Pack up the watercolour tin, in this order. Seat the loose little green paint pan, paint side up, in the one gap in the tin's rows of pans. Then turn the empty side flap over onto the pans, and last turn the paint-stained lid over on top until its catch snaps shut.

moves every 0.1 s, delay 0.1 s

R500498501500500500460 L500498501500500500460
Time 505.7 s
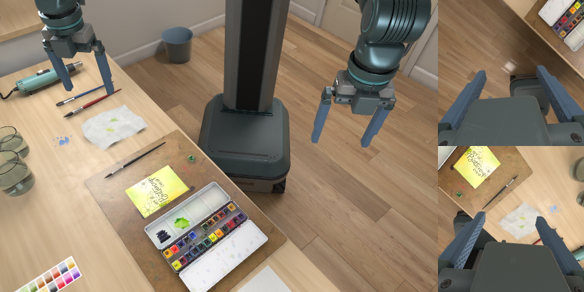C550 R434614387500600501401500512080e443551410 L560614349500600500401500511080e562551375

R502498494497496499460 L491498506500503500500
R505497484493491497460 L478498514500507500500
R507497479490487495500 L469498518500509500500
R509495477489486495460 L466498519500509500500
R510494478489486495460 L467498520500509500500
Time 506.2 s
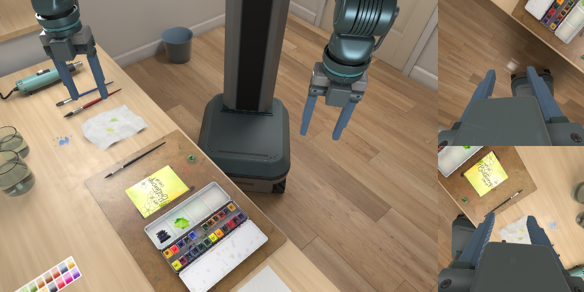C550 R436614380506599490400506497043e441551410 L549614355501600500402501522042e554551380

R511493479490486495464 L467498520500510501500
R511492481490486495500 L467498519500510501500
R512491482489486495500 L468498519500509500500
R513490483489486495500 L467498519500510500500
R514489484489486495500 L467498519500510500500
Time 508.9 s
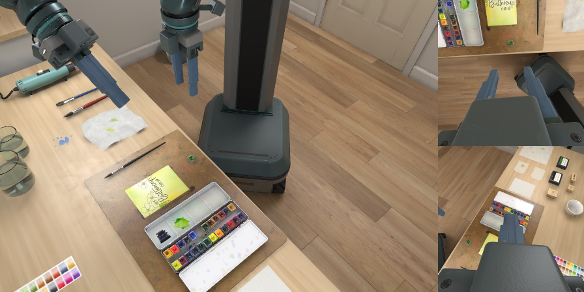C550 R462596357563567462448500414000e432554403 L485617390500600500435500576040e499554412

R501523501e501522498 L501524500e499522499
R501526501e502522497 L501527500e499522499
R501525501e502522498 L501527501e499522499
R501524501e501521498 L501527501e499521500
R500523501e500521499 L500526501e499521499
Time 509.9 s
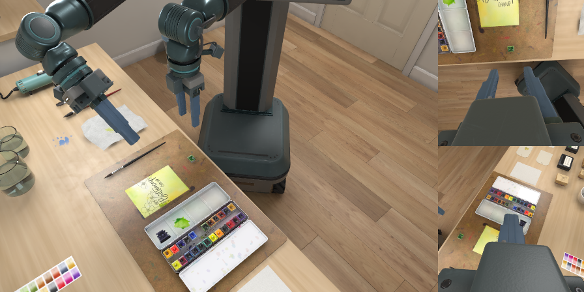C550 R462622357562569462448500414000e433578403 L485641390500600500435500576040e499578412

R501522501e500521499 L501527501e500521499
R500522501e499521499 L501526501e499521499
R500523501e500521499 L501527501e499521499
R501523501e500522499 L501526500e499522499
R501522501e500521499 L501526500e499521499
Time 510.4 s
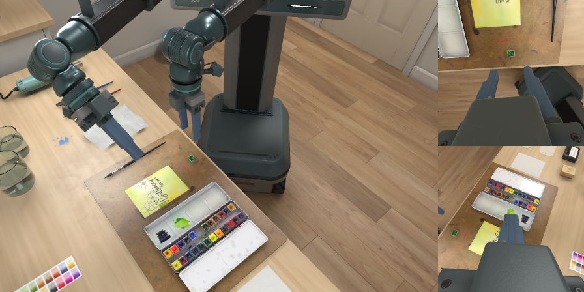C550 R462634357562569462448500414000e433591403 L485654390500600500435500576040e499591412

R501523501e500522499 L501527501e499522499
R501523501e500521499 L500527501e499521500
R501523501e500521498 L500526501e499521499
R501522500e500521499 L501526501e500521499
R501519500e499521499 L501523501e500521499
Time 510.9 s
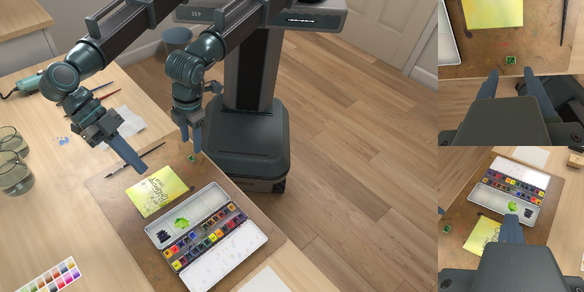C550 R462647357562569462448500414000e433603403 L485666390500600500435500576040e499603412

R501515501e497521501 L501519500e500521499
R500510501e498514501 L501512500e499514499
R500504501e499506499 L501504501e499506500
hold
R501497501
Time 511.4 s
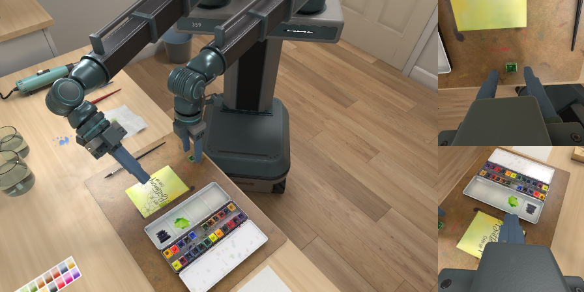C550 R462655356563567462448500414000e432612403 L485675390500600500435500576040e499612412

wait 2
R501499501
R501502501e500504499 L500502501e499504499
R501507501e499509499 L500507501e499509499
R500509501e499511499 L501509500e499511499
Re499507499 L501505500e500507499
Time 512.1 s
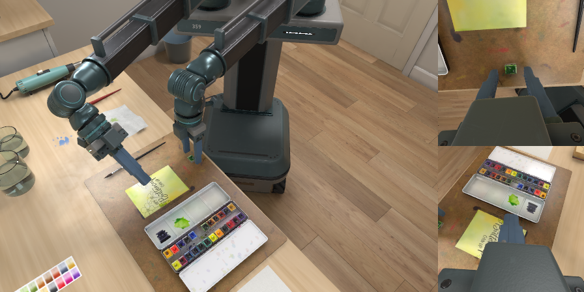C550 R462657357563567462448500414000e433614403 L485678390500600500435500576040e499614412

Le499502499
R501498501
hold
R501498500
L501498501500500500497
L499498500500502500500
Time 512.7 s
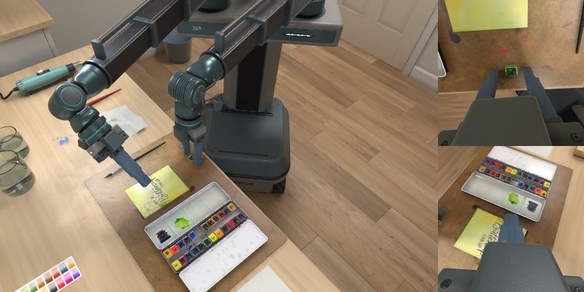C550 R462658357563567462448500414000e432616403 L485679390500600500435500576040e499616412

L497498499500504500500
hold
L499498500500501500497
hold
L501498501500500500497
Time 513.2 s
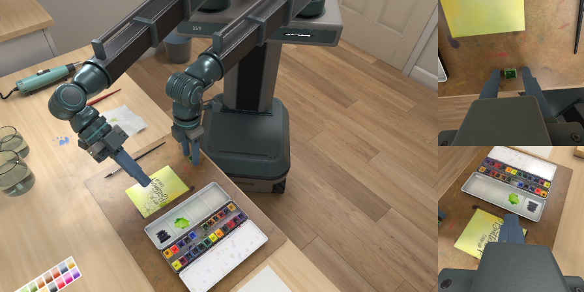C550 R462658357563567462448500414000e432616403 L484679389500600500438500578034e498616411

hold
L501498501499500500497
hold
L500498501500500500497
L501498500
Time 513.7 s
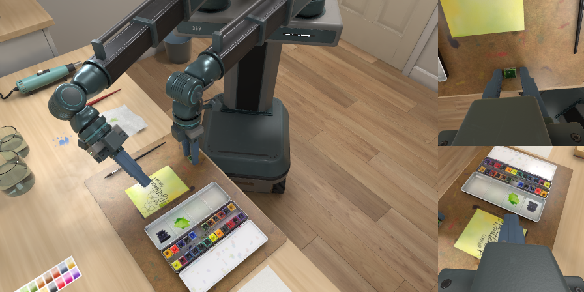C550 R462658357563567462448500414000e432616403 L484679390500600500438500578025e498616412

L501498500500500500497
hold
L500498501500500500497
hold
L501498501500500501497
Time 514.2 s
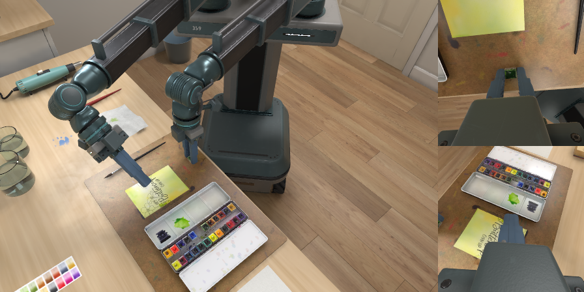C550 R462658357563567462448500414000e432616403 L484679390500600500438500578019e498616412

hold
L501498500500500500497
hold
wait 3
R501497501 L501497501
R501492501e500493499 L501492501e500493500
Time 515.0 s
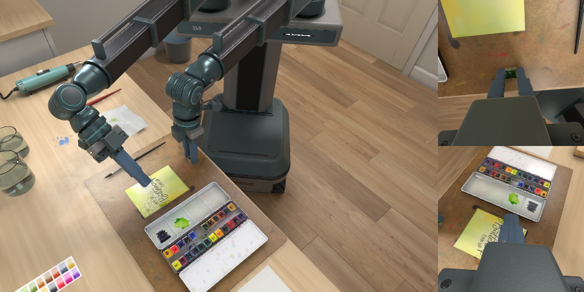C550 R462658357563567462448500414000e432616403 L484679389500600500438500578018e498616411

R501485501e500488499 L501486501e500488500
R501484501e499486499 L500484501e500486500
R500489501e499491499 L500489501e499491500
hold
hold
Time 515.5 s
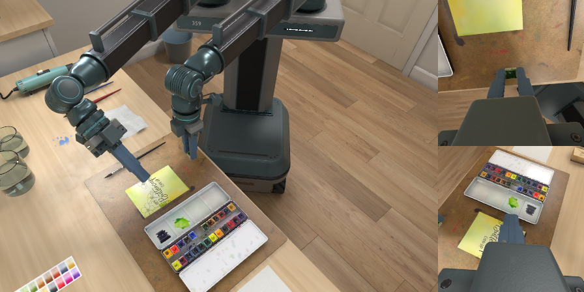C550 R462653357563567462448500414000e432611403 L484674390500600500438500578018e498611412

hold
hold
L504498480
L507498459
L507499451
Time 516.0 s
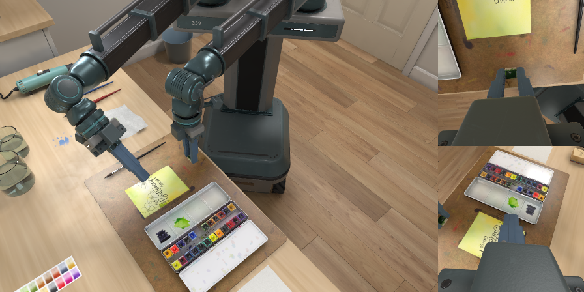C550 R462653357563567462448500414000e432611403 L485674383500600500438500578018e498611408

L507498452
L507498452
L507498453
L507498452
L507498452
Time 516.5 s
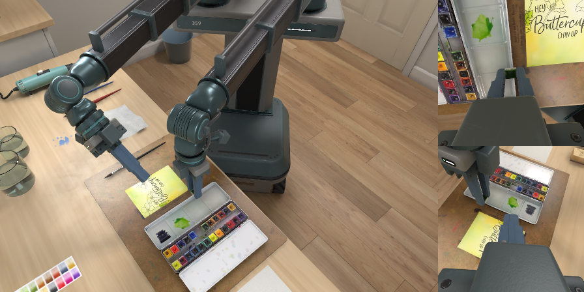C550 R462653357563567462448500414000e432611404 L488674356500600500438500578018e500611382

L507498452499499500500
L506498456
L504498474
hold
hold
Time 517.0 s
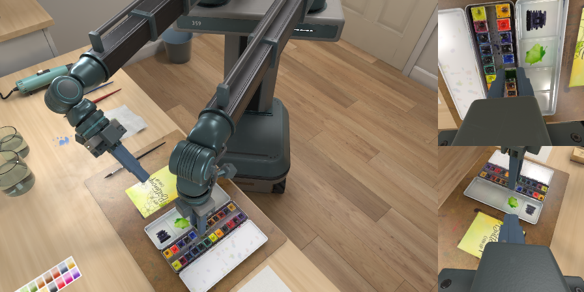C550 R462653357563567462448500414000e432611404 L491674335500600500437500578018e501611360

hold
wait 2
L501498499
hold
L502498499
hold
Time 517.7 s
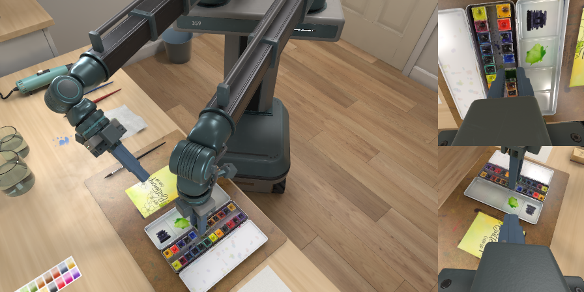C550 R462653357563567462448500414000e432611404 L491674335500600500437500578018e501611360

hold
hold
hold
R501499501 L500499501
R501500501 L500500501
R501501501 L501501501
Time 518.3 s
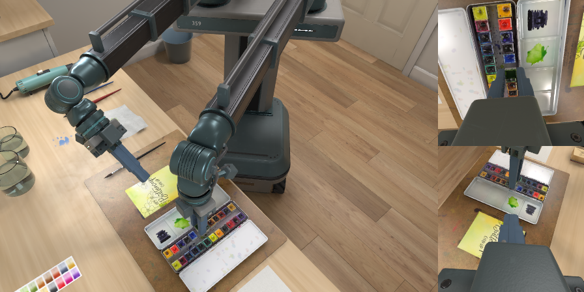C550 R462654357563567462448500414000e432611404 L491674335500600500437500578018e502611360

R501501500 L501501501
R501501500 L501501501
R501501501 L500501501
R500501501 L500501500
R500501501 L501501500
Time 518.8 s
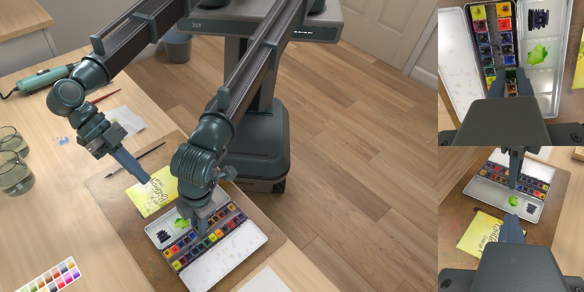C550 R462656357563567462448500414000e432613403 L491676335500600500437500578018e502613360

L501500501
R501499501
R501498501
hold
hold
L501497500500500500505
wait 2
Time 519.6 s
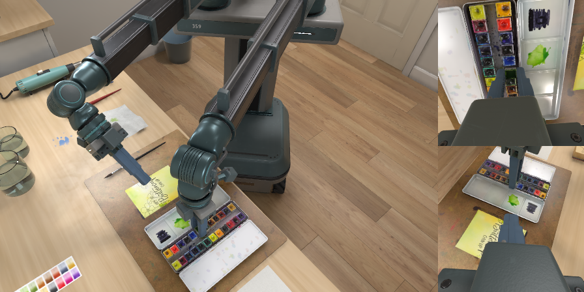C550 R462656357563567462448500414000e432614404 L492677335500600500437500578018e502614360

hold
L502497499499500501500
R503498502 L505497495498500503500
R504498503 L509497491496500507500
R504497504 L514495485494500512500
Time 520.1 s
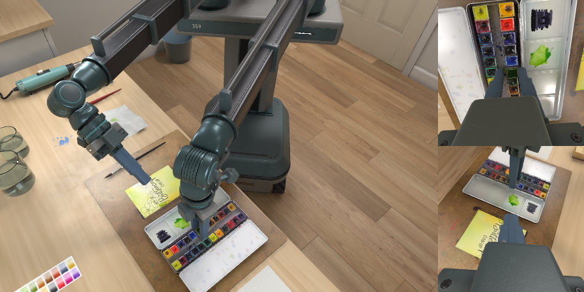C550 R462656357563567462448500414000e433614404 L492677334498600498437500578023e503614359

R504497504 L516493484494499515503
R505498504 L516491487497497517500
R504498503 L515489491501497517500
R504498503 L515488492502497516500
R504498503 L515486492502497516500
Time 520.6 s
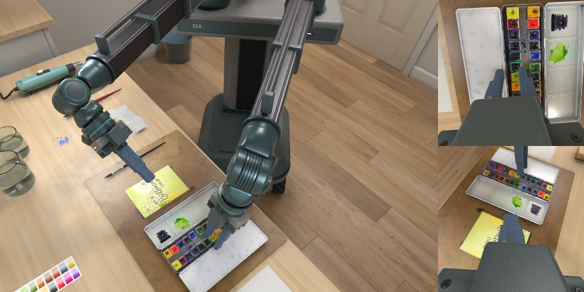C550 R464656358563567462448500414000e435614405 L500674327471595492436487576023e525614357

R504498504 L516483492502497516500
R504498504 L518482491502497516500
R504498504 L518480491502498516500
R504498503 L519478491502497516500
R504497503 L520477490502497516500
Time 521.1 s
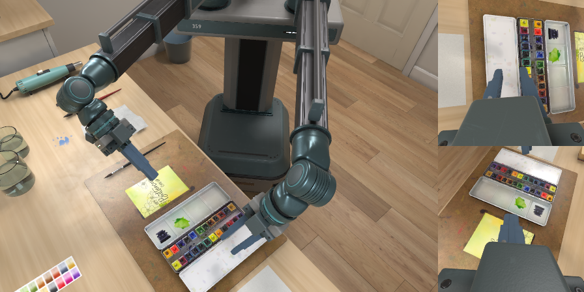C550 R466656360563567462448500414000e436614407 L509666322444583493439465571026e548614352

R503497503 L517480491501498513500
R502498502 L509488496
L502495500500500502500
hold
L500498501
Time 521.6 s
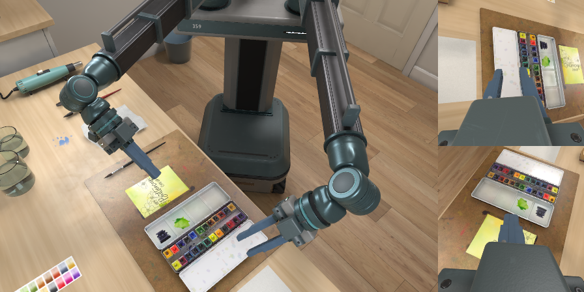C550 R467656361563567462448500414000e437614408 L516659318430572493445453569026e561614349

hold
hold
L500498502
hold
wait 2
R500499501 L500499501
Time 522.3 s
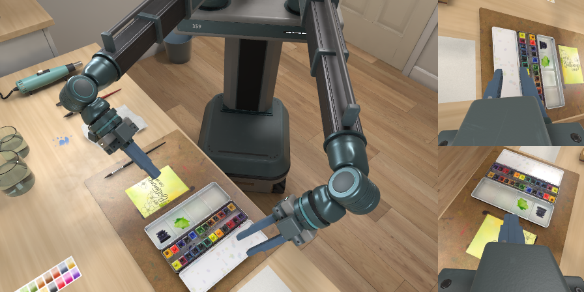C550 R467656361563567462448500414000e437614408 L516659318431572493445453569026e561614349

R500505501e499507499 L500505501e500507499
R500514501e500516499 L500513501e500516499
R501520501e500521498 L500520501e499521499
R501522501e501522498 L500523501e498522499
R500521501e500522498 L501521501e499522499
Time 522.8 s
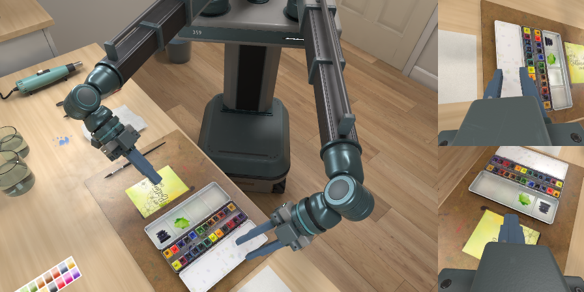C550 R467664361563567462448500414000e437620408 L516666318431572493445453569026e561620349

R500516500e499519498 L501515500e501519499
R500507500e499510498 L500506500e501510499
L500499501
hold
hold
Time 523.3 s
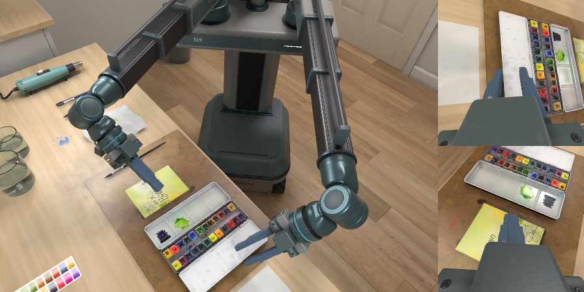C550 R467670361563567462448500414000e437627408 L516672318430571493445453569026e561627349

hold
L501504501503502496500
L501509502506504493500
R501498501 L499507502505504494500
L498502504502502497500
L497499505501501499500
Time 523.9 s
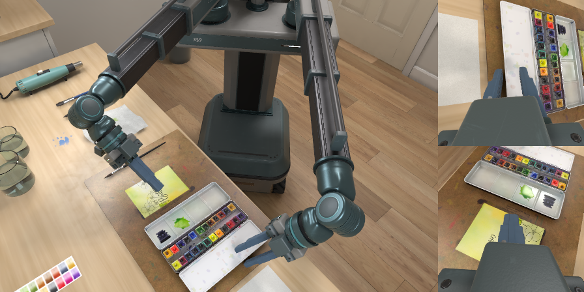C550 R467670361563567462448500414000e437627408 L516676319436577500444453568026e558627345

L497497505
L498494503499499503500
L500490502497497506500
L501487501496495507500
L500485501496495508497
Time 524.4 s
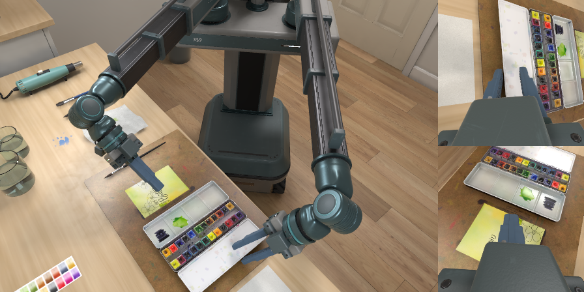C550 R467670361563567462448500414000e437627408 L515674320433575499445452568026e559627347

L500485502496495508500
L499486503495495507500
L498487505494496506500
L496487508493496505500
L493487511491495504497
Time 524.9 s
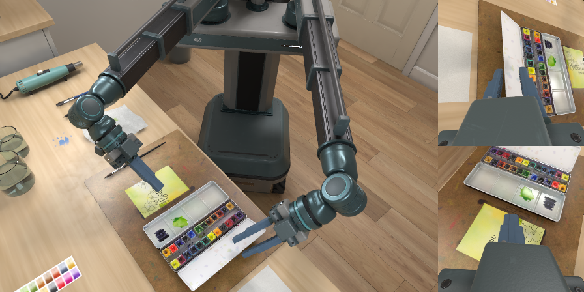C550 R467670361563567462448500414000e437627408 L514668321425564486445451568023e563627356

L491488513488495502500
L491490513486496499497
L491493513484497497500
L492495511483498494497
L493496510484499492500
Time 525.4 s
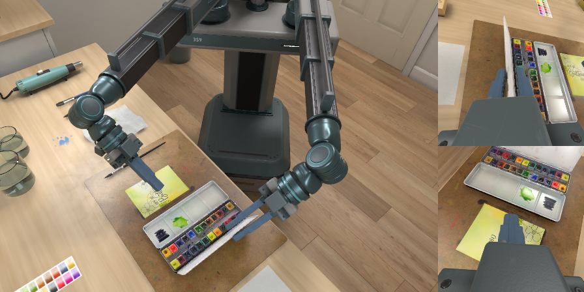C550 R467670361563567462448500414000e437627408 L509664328426557465440467573017e559627375

L495497508484499491500
L496497507485499490500
L495498507485500489500
L495498508486500488500
L494499509487500488500
